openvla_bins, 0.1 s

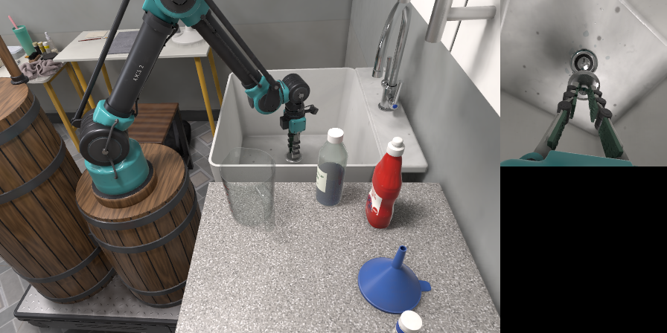R 158 -58 1252, 7 73 68, 30 64 -71, 19. Camera 961, -7 -73 -68

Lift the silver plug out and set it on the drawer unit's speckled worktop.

124 124 110 129 131 131 0
